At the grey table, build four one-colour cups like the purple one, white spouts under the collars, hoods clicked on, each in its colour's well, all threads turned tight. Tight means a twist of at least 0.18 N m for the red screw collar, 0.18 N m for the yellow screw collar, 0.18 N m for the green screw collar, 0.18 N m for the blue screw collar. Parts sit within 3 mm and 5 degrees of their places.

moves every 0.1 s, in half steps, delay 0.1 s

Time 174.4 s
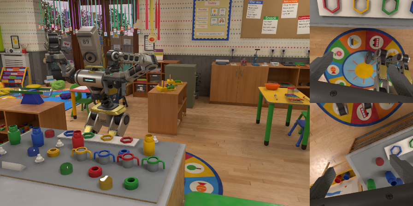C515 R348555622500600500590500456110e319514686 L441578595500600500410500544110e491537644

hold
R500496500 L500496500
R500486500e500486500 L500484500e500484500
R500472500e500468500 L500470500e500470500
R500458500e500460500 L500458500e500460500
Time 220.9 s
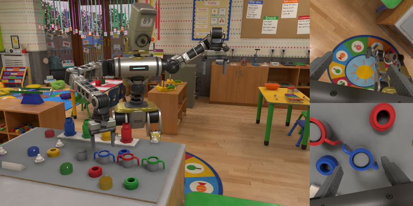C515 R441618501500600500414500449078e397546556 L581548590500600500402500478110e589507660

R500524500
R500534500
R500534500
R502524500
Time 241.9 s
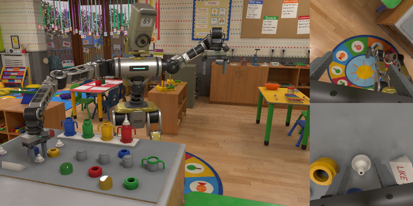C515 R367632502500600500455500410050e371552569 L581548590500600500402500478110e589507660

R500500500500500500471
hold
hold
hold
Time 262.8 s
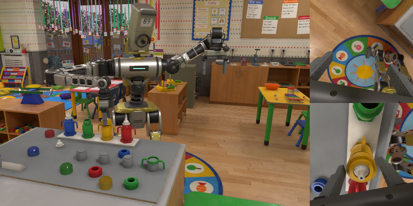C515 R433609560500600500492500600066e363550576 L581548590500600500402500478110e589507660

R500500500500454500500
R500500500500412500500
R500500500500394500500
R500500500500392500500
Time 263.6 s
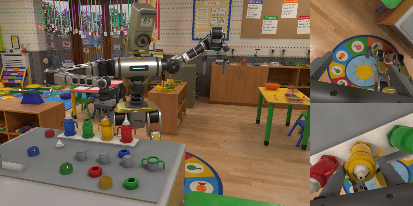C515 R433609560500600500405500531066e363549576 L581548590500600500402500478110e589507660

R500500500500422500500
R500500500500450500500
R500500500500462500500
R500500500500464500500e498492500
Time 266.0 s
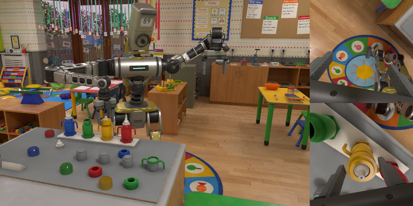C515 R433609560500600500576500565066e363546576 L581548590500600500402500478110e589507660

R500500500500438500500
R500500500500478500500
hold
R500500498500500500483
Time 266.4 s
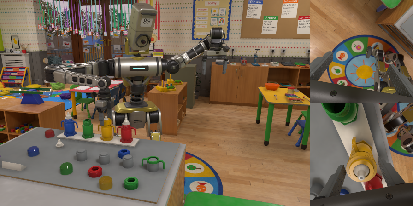C515 R433609560500600500537500593066e363545576 L581548590500600500402500478110e589507660

hold
hold
hold
hold
R500500500500500500493
R500500500500500500504
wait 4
R500500500500546500500
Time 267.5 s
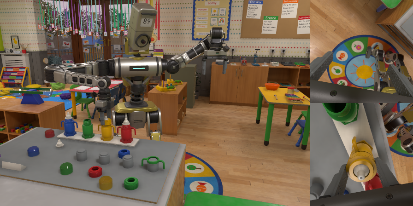C515 R433609560500600500536500593054e363545576 L581548590500600500402500478110e589507660

R500500500500594500500
R500500500500608500500
R500500500500608500500e502498498
R500500500500610500500
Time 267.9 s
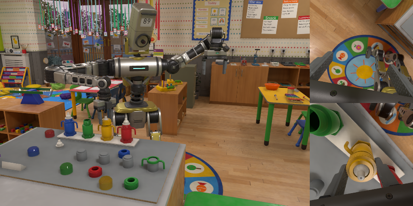C515 R433609560500600500580500560054e363546576 L581548590500600500402500478110e589507660

R500500500500610500500
R500500500500610500500
R500500500498610500500
R500500500498608500500e498498502
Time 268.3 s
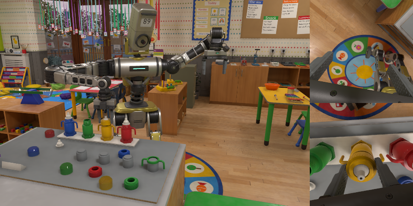C515 R433609560500600500598501481054e363547576 L581548590500600500402500478110e589507660

R500500498498608500500
R500500498500610500500
R500500498498610500500
R500500498498610500500
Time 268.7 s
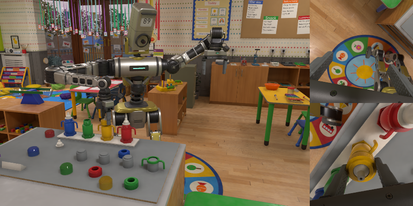C515 R433609560500600501552501415054e363547576 L581548590500600500402500478110e589507660

R500500498498610500500e498500502
R498500498498610500500
R498500498498608500500
R498500498498608502500
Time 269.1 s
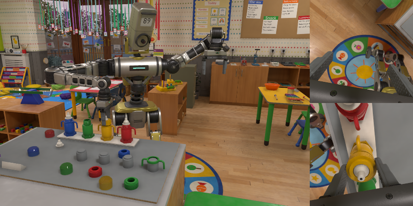C515 R433609561500600501472501404054e363548576 L581548590500600500402500478110e589507661

R500500498498610502500e500498498
R500500498498610502500
R498500498500610502500
R498500498500610502500
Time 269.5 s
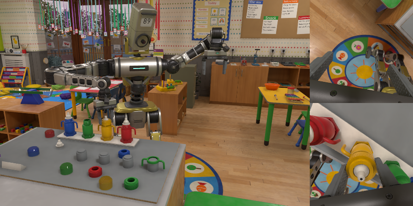C515 R433610560501600501410501456054e363548576 L581548590500600500402500478110e589507661

R498500500498610502500
R498500500498608502500e500498500
R498500500500608502500
R498500500500610502500
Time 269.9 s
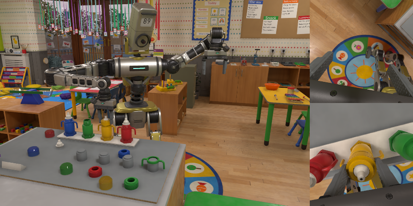C515 R433610560501600500407501537054e363549576 L581548590500600500402500478110e589507660

R498500500500610502500
R500500500500610500500
R500500500500602500500e502500498
R500500500500562500500
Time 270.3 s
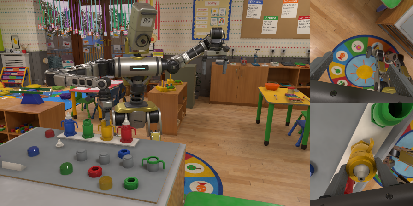C515 R433610560500600500465500594054e363551577 L581548590500600500402500478110e589507660

R500500500500522500512
hold
R500500500500492500500
R500500500500452500500
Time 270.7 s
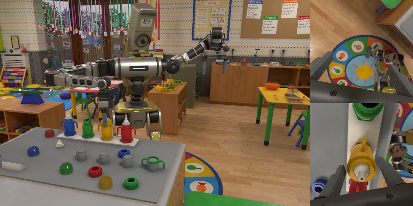C515 R433610560500600500493500600066e363550577 L581548590500600500402500478110e589507660

R500500500500412500500
R500500500500394500500
R500500500500392502500e503494496
R500500500500392502500
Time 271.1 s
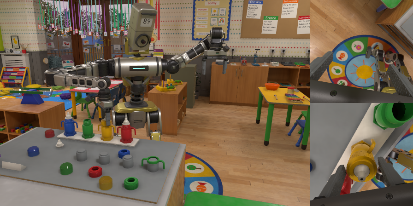C515 R433610560500600500441500581066e363550577 L581548590500600500402500478110e589507660

R500500500500390500500
R500502500500390500500
R500500500500392500500e498492500
R500500500500392500500
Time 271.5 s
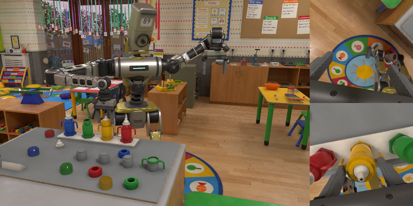C515 R433610560500600500401500511066e363550576 L581548590500600500402500478110e589507660

R500498500500398500500
R500500502500436500500
hold
hold
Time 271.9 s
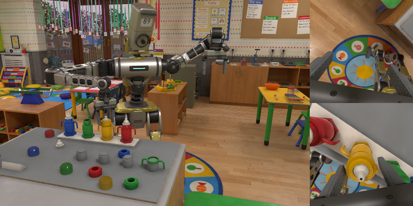C515 R433610560500600500416500446066e363549576 L581548590500600500402500478110e589507660

R500500500500500500483
hold
hold
hold
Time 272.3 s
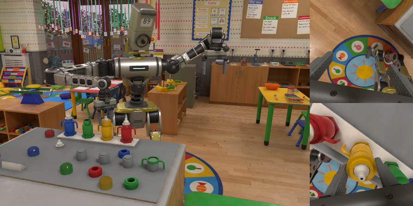C515 R433610560500600500417500445054e363549576 L581548590500600500402500478110e589507660

R500500500500508500500
R500500500500546500493
R500500500500586500504e502498498
R500500500500604500500
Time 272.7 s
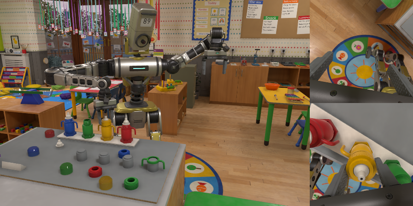C515 R433610560500600500409500458054e363549576 L581548590500600500402500478110e589507660

R500500498500606500500
R500500498500606500500
R500500500500602500500
R500500500498576500500e498500502
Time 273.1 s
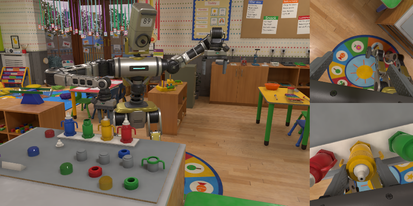C515 R433610560500600500407499535054e363550576 L581548590500600500402500478110e589507660

R500500500498548500500
R500500498500534500500
R500500498500530500500
R500500498498518500500
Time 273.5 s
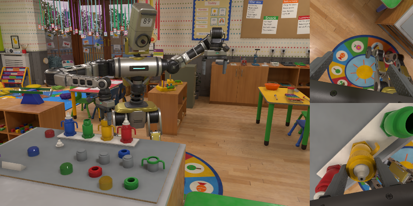C515 R433610560500600500431499572054e363550576 L581548590500600500402500478110e589507660

hold
hold
R500500498498512500500
R500500498498522500500
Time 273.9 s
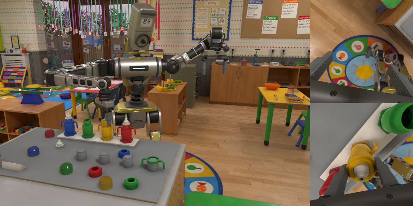C515 R433610561500600501436499577054e363550576 L581548590500600500402500478110e589507660

R500500498498526500500
R500500498498526500500
R500500500500520500500
hold
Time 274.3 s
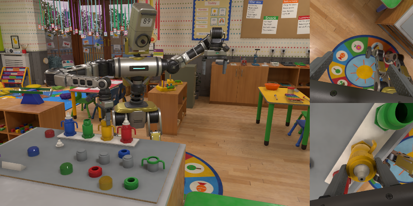C515 R433610560500600500447500585055e363550576 L580548590500600500402500478110e589507660

hold
R500500498500504500524
hold
R500500500
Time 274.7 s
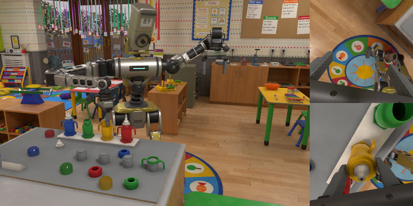C515 R433610560500600500450500586072e363550576 L581548590500600500402500478110e589507660

hold
R500496502
R500470502
R500442498500498500500e496472499
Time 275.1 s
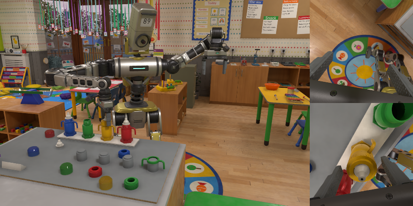C515 R433609560500600500451500587078e363550576 L581548590500600500402500478110e589507660

R508426487500484500500
R519426471500466500500
R533462449500442500500
R544504432500420500500
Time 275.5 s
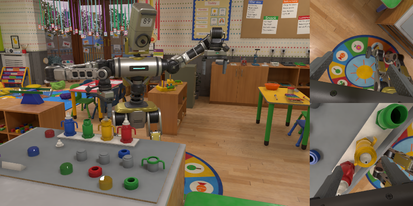C515 R435595557500600500440500580078e365544574 L581548590500600500402500478110e589507660

R547530425500410500500
R547540425500410500500
R547544427500410500500e561510462
R549546425498410500500
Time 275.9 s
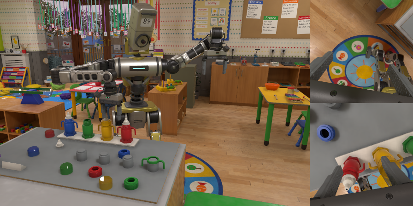C515 R445599542500600500404500528078e377547564 L581548590500600500402500478110e589507660

R549544425498410500500
R547548427498412500500
R542556432498420500500
R536564441498430500500
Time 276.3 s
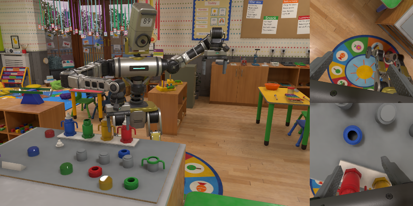C515 R456608526500600500408500461078e392550558 L581548590500600500402500478110e589507661

R523566461498454500500
R511562482500478500500
R503538492498492500500
R500514498498498500500
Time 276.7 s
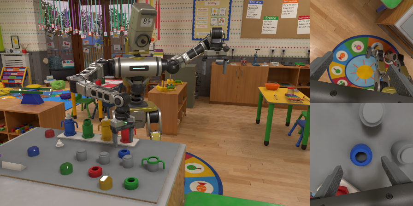C515 R462622517500600501428500431078e402556555 L581548590500600500402500478110e589507660

hold
hold
R500524500
R500546500
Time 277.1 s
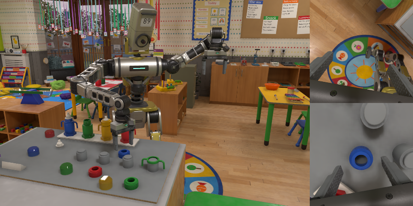C515 R462623517500600500428500430078e402557556 L581548590500600500402500478110e589507660

R500550502
R500540500
R500522500
R500506500500500500470
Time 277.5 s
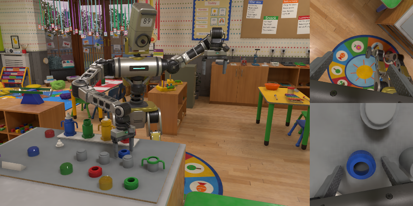C515 R462633517500600500428500430078e404561556 L581548590500600500402500478110e589507660

hold
hold
hold
R500494500
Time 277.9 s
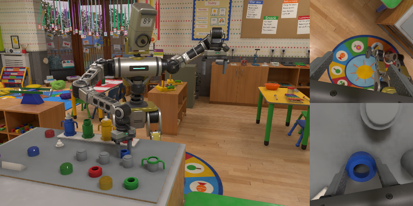C515 R462634517500600500428500430053e404562556 L581548590500600500402500478110e589507660

R500468500500500500495
R498438502500498500500
R486418510500488500500
R470416521500474500500
